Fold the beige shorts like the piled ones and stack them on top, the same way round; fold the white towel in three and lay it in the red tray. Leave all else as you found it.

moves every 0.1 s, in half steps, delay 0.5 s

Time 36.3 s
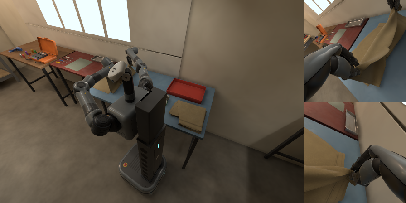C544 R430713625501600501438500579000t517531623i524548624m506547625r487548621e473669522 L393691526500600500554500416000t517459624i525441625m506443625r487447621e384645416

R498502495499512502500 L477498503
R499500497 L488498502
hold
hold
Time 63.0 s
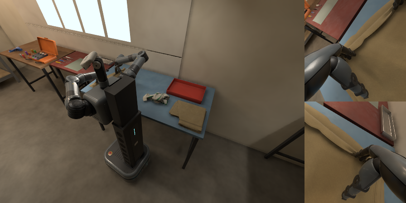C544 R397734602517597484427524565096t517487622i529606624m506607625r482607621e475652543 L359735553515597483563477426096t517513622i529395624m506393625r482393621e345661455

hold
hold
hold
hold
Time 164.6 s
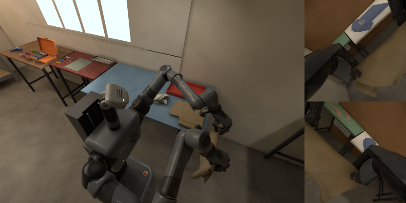C544 R576666308508600498596492474004t515533623i524554625m506553626r487550622e497669257 L596666352507600496416508554003t518467624i524446625m506448626r487452621e521631446

B570500500
B568500500
B565500499
B562500499
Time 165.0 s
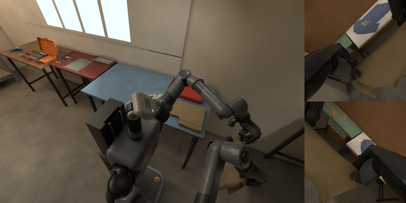C544 R606666294508600498596492474004t515533623i524554625m506553626r487550622e526669244 L625666338507600496416508554003t518467624i524446625m506448626r487452621e551631433

B560500499
B557500500
B554500500
B551500500
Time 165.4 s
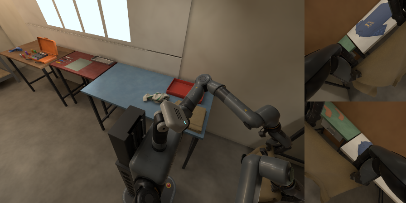C544 R633666281508600498596492474004t515533623i524554625m506553626r487550622e554669231 L653666325507600496416508554003t518467624i524446625m506448626r487452621e579631420

B547500500
B544500500
B540500500
B536500499
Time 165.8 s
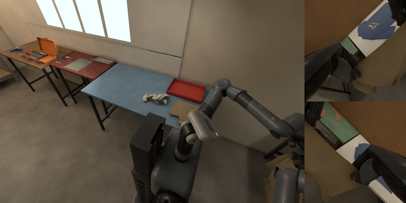C544 R657666269508600498596492474004t515533623i524554625m506553626r487550622e578669219 L677666314507600496416508554003t518467624i524446625m506448626r487452621e603631408

B532500499
B527500500
B522500500
B518500500
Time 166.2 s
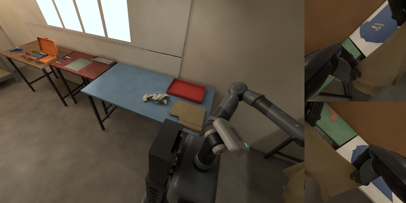C544 R675666261508600498596492474004t515533623i524554625m506553626r487550622e597669210 L695666305507600496416508554003t518467624i524446625m506448626r487452621e622631399

B514500500
B509500500
hold
B501500502
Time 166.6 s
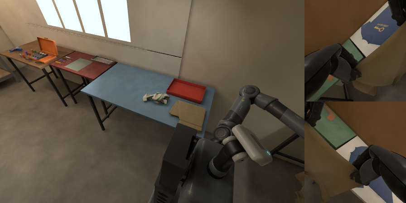C544 R688666255508600498596492473004t515533623i524554625m506553626r487550622e610669204 L708666299507600496417508554003t518467624i524446625m506448626r487452621e635631393

B500500508
L499498502 B500500516
B500500523
B500500529
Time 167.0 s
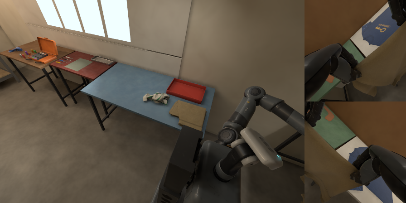C544 R692666252508600498596492473004t515533623i524554625m506553626r487550622e615669201 L712666297507600496417508555003t518467624i524446625m506448626r487452621e641631390

R499498502 L500498504 B500500536
B500500542
L498498504 B500500548
R499498502500498500500 B500500553
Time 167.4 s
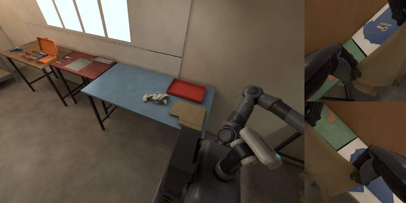C544 R693666256508600498597492476004t515533623i524554625m506553626r487550622e618669203 L712666301507600496415508552003t518467624i524446625m506448626r487452621e640631392

B500500558
L498498504 B500500562
B500500567
B500500572
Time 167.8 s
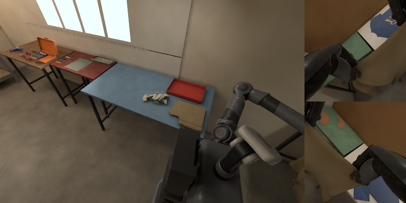C544 R697666273508600499599492487004t515533623i524554625m506553626r487550622e628669210 L711666319507600497410508542003t518467624i524446625m506448626r487452621e629631400

B500500575
B500500578
R498498499 B500500581
L497498501 B500500583
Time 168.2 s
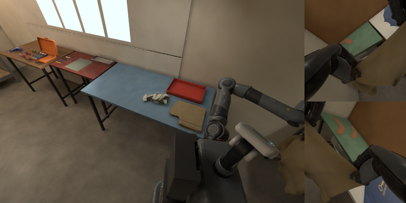C544 R700666299508600500599492506004t516533624i524554625m506552626r487550622e642669223 L705666347508600498403508525003t517467624i524446625m506448626r487452621e611631411

B500500583
L497498501 B500500584
B500500585
L497498501500498500500 B500500584
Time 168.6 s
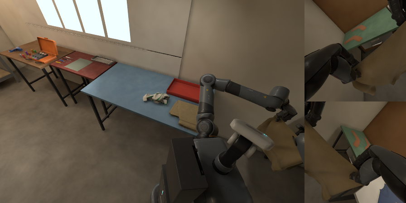C544 R697666331508600502595492529004t516533624i524554625m506552626r487550622e657669244 L690666380508600500400508502003t517467624i524446625m506448626r487452621e584631420

B500500583
B500500580
B500500578
B500500575
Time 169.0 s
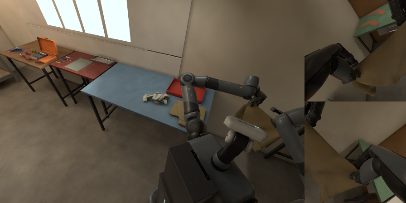C544 R684666366507600504585492552003t517533624i524554625m506552626r487550622e668669271 L665666411508600502403508477003t517467624i524446625m506448626r487452621e553631423

B500500573
L500498500 B500500569
B500500564
B500500558
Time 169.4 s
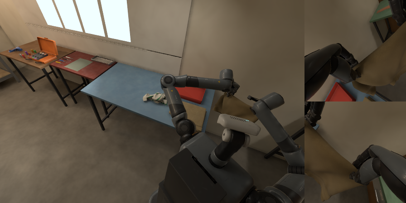C544 R664666395506600506569492572003t517533624i524554625m506552626r487549622e672669300 L634666434507600504412508453003t517467624i524446625m506448626r487452621e522631418

L501498498 B500500553
R503498497 B500500548
L501498498 B500500542
B500500536
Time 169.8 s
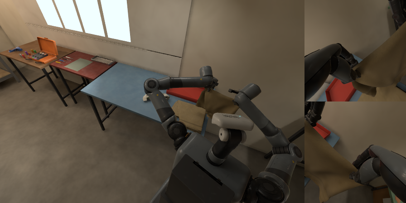C544 R640666416504600507552492585003t517533624i524554625m506552626r487549622e669669325 L603666448506600505425508435003t516467624i524446625m506448627r487452621e497631407

R503498497 B500500529
L501498498500502500500 B500500522
L503498499 B500500515
R505498498 B500500509
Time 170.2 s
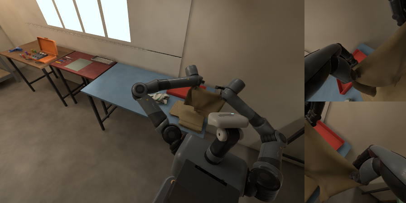C544 R621666427503600507538492592003t517533624i524554625m506552626r487549621e663669343 L580666453505600506436508424003t516467624i524446625m506448627r487452621e480631396

hold
hold
R501498498500502500500
R501498498
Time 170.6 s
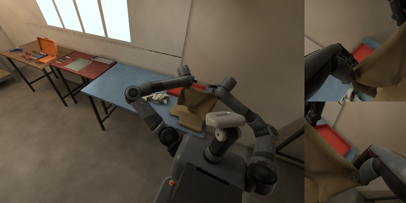C544 R610666432503600508530492595003t518533624i524554625m506552626r487549621e659669353 L567666454505600507442508419003t516467624i524446625m506448627r487451621e472631388

hold
hold
R501500498
hold
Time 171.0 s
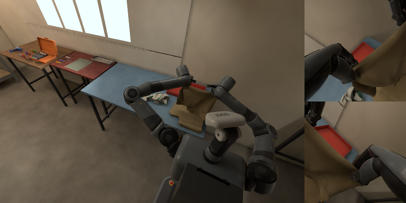C544 R609666433503600508529492595003t518533624i524554625m506552626r487549621e658669354 L566666454505600507443508419003t516467624i524446625m506448627r487451621e470631387

hold
hold
hold
hold
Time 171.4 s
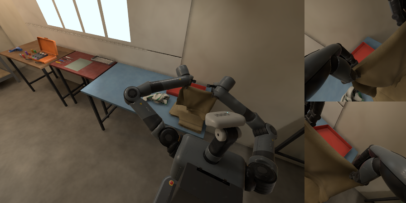C544 R609666432503600508530492595003t518533624i524554625m506552626r487549621e658669354 L566666454505600507442508419003t516467624i524446625m506448627r487451621e470631387

hold
hold
hold
hold
hold
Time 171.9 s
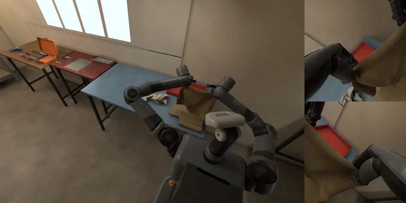C544 R609666432503600508530492595003t518533624i524554625m506552626r487549621e658669354 L566666454505600507442508419003t516467624i524446625m506448627r487451621e470631387

hold
hold
hold
hold
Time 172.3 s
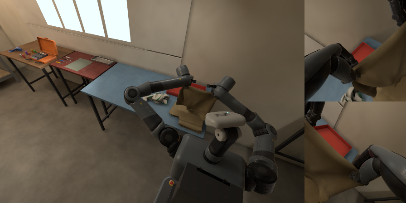C544 R609666432503600508530492595003t518533624i524554625m506552626r487549621e658669354 L566666454505600507442508419003t516467624i524446625m506448627r487451621e470631387

hold
Le498508504
Le499516508
Le498518510
Le498518510
Le498520510
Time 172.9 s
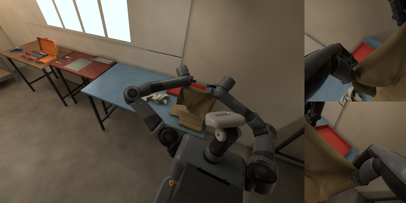C544 R609666432503600508530492595003t518533624i524554625m506552626r487549621e658669354 L566666454505600507442508419003t516467624i524446625m506448627r487451621e470631387

hold
Le499518508
Le500520511
R500498500 Le500522511
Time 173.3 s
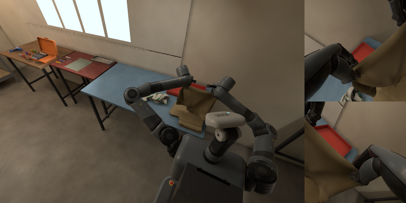C544 R609666432503600508530492595003t518533624i524554625m506552626r487549621e658669354 L566666454505600507442508419003t516467624i524446625m506448627r487451621e470634388

Le500522511
Le500522511
R501498498 Le500522511
Le501528513
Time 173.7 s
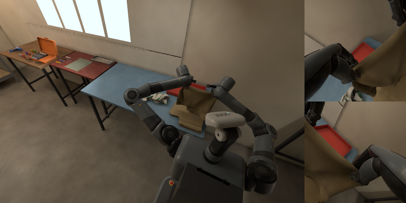C544 R609666432503600508530492595003t518533624i524554625m506552626r487549621e658669354 L566665454505600507442508419003t516467624i524446625m506448627r487451621e470638390

Le503530514
Le503532514
Le505538518
Le508546521
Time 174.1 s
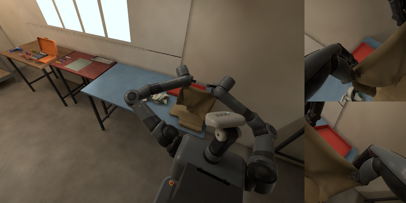C544 R609666433503600508530492595003t518533624i524554625m506552626r487549621e658669355 L566666454505600507442508419003t516467624i524446625m506448627r487451621e470642392

Le512550523
L498500499e515552522
R498498495 L493500495e508540512
R491498490e506492496 L490500489500498500500e496514498
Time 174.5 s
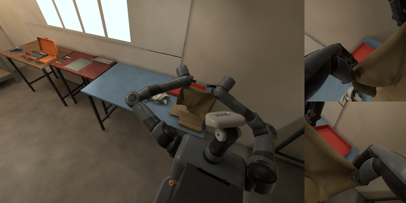C544 R609666433503600508530492595003t518533624i524554625m506552626r487549621e658669354 L566666454505600507442508419003t516467624i524446625m506448627r487451621e470649395

R485498480500498500500e512482492 L482498481e479494482
R479498473e513476490 L473498471500498500500e471488472
R474500469500498500500e513474490 L469500465e464482463
R474502469500498500500e514472488 L469500467500498500500e461472455
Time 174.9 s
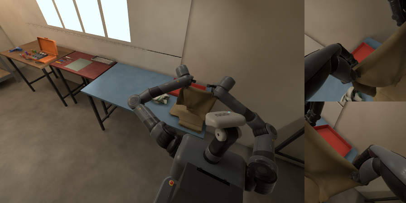C544 R609666433503600508530492595003t518533624i524554625m506552626r487549621e658669354 L566666454505600507442508419003t516467624i524446625m506448627r487451621e473659400

R474504469500496500500e514470488 L470502468e463464449
R474504469e511472490 L471504466500498500500
R475506467500498500500e512470488 L474506465
R476508466e508478491 L474508465e481526479
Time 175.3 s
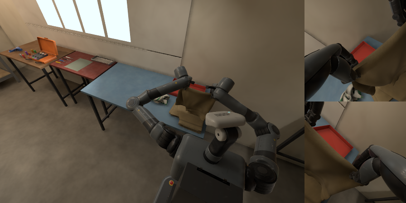C544 R606666429503600508529492595003t518533624i524554625m506552626r487549621e660665353 L562666450505600507443508418003t516467624i524446625m506448627r487451621e469660397

R477510468502500501500e505486493 L473512467502500501500
R477514468e506480492 L474516469
R481520472e506482492 L478520475
R485530478e504496495 L485528480
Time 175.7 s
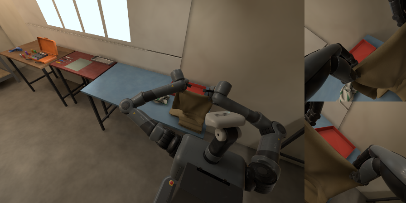C544 R600667423502600508527491596003t518533624i524554625m506552626r487549621e662659351 L556667443506600507445509417003t516467624i524446625m506448627r487451621e461654386

R495536491e505514498 L492536492
R503540503e505518498 L500540504499498502500
R509542510498500499500e505520498 L506540511497498503500
R511538516496500500500 L508538517497500503500
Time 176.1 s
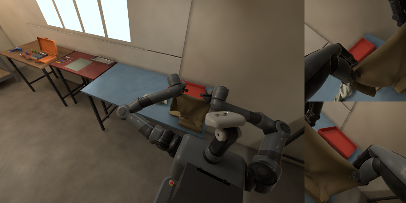C544 R594669416502599510527490596003t518533624i524554625m506552626r487549621e664655349 L550669436506599509445510417003t516467624i524446625m506448627r487451621e457665383

R513534521495500502500 L513534521497502503500
R515530526493498501500 L514530528495502502500e508480512
R517526531493500501500 L517526531494500504500e513478521
R518522534495500502500 L518522534496500505500
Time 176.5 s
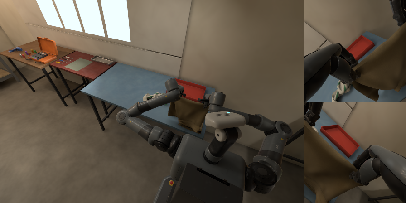C544 R592677414502600510527490596003t518534624i524554625m506552626r487549621e665656349 L548677434506599508445510417003t516467624i524446625m506448627r487451621e456673382

R520520535495500502500 L519518537497500503500
R520518535496500500500 L517518536497500503500
R515516530496500500500 L515514530497500501500
R512512523 L511510524497502501500
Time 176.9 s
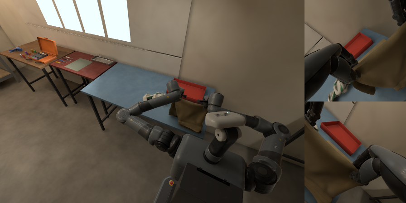C544 R595684419501600506527494596003t518534624i524554625m506552626r487549621e665660349 L550684439504600505445506417003t516467624i524446625m506448627r487451621e457670383

R510506513 L507508514
R505502504 L502502505500500500500
L500498500
hold
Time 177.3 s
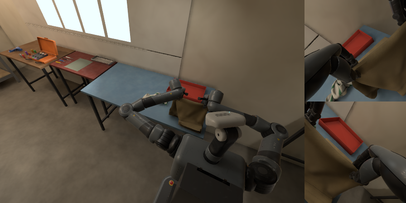C544 R598689426500600502527498596003t518533624i524554625m506552626r487549621e664662350 L554689446500600501445501416003t516467624i524446625m506448627r487451621e460665388

hold
hold
hold
hold
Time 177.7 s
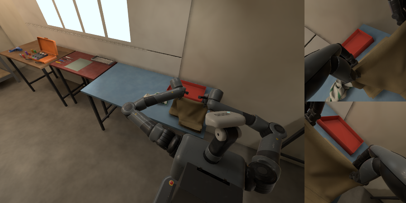C544 R600691430500600500527500596003t518533624i524554625m506552626r487549621e663663350 L556690450500600500445500417003t516467624i524446625m506448627r487451621e463667391

hold
hold
R504504506497500501500 L504506506
R508510512 L508512512497500501500
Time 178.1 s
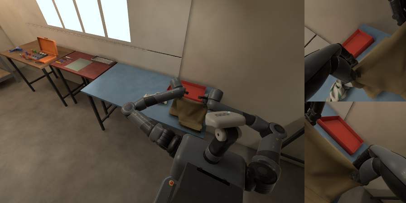C544 R600691430500600501527499596003t518533624i524554625m506552626r487549621e663663350 L556690450500600500445500417003t516467624i524446625m506448627r487451621e463667391

R513518521495500502500 L509518519497500503500
R515524526493500501500 L513522525496500505500
R516526529493500501500 L514524528494500504500
R514526528495500502500 L514526528495500502500
R515526526495500502500 L512526527497500503500
R515528526495500502500 L513526525497500503500
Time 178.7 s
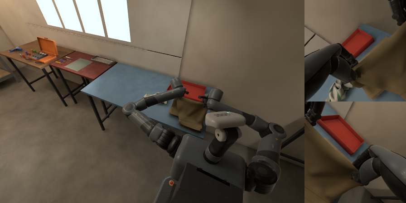C544 R601692431500600499527501596003t518533624i524554625m506552626r487549621e663663351 L557692452500600499445499416003t516467624i524446625m506448627r487451621e464668392

R513528525495500502500 L513528525497500503500
R514528523493500501500 L512528527496500505500
R514530523493498501500e491500507 L511530524494500504500
R514530523495500502500e490500509 L511530524494500504500
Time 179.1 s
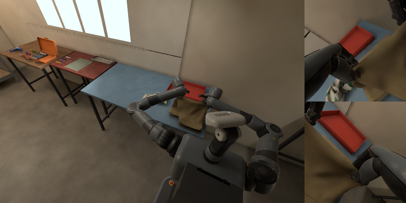C544 R604698438498600494527506596003t518533624i524554625m506552626r487549621e661665352 L560698458497600495445494417003t516467624i524446625m506448627r487451621e469673397

R514528523495500502500e488508508 L511530524496500505500
R512530523493500501500 L512530523496500505500
R512534523493500501500 L512532523494500504500
R512534523493500501500 L512532523494500504500
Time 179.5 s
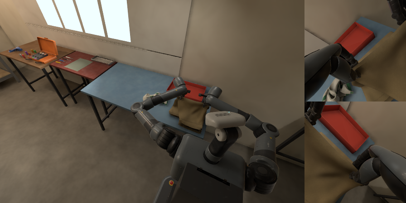C544 R606704443497599489526511596003t518533624i524554625m506552626r487549621e659667354 L562704463494599491446490417003t516467624i524446625m506448627r487451621e475677402

R511534520493500501500 L510532522496500505500
R511532520493500501500 L511532520496502505500
R511532520493500501500 L511530520494502504500
R511534520493500501500 L509534519493500506500
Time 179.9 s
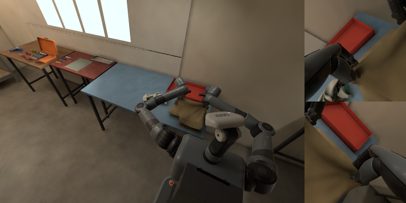C544 R609710448495599484526516595003t518533624i524554625m506552626r487549621e656669356 L565710468492599487446484417003t516467624i524446625m506448626r487451621e481680405

R509536519492500503500 L511534520493500506500
R509534519490500502500 L511534520493500506500
R509534519490500502500 L510534517491500505500
R509534519490500502500 L508534517491500505500
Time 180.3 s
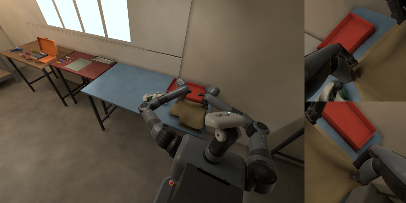C544 R611718453494598479526522594003t518533624i524554625m506552626r487549621e651671359 L567717473488598482446479419003t516467624i524446625m506448626r487451621e487683408

R507528514493500501500 L508528512494500504500
R505520509495500502500 L505520509496500505500
R503512503 L502512505
hold
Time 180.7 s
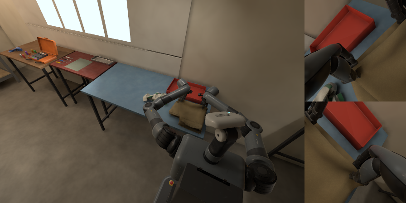C544 R613725457492596472525529592003t518533624i524554625m506552626r487549621e644673362 L569725477484596476447471420003t516467624i524446625m506448626r487451621e494685411

L498506499
hold
R500500500 L500500500
hold
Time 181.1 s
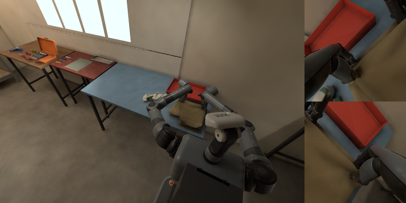C544 R614730459490594467525535591003t518533624i524554625m506552626r487549621e635674365 L571729479481594472448466421004t516467624i524446625m506448627r487451621e501686412

hold
L500504500
hold
R500500500 L500500500
hold
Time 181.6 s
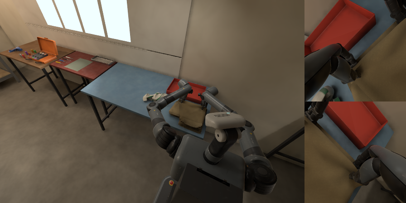C544 R614730459490594467525534591003t518533624i524554625m506552626r487549621e635674365 L571729479481594472448466421004t516467624i524446625m506448627r487451621e502686412

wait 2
Rt503531487 Lt504469487
Rt501520493i499493497m500497497r499507501 Lt503480492i499508496m500504496r499493501
Rt500498499i501513501m500515500r498521502 Lt501502499i501487501m500485499r498480502
Rt499481500i502522500m500526499r497529501 Lt500519500i502479500m500477498r497471500
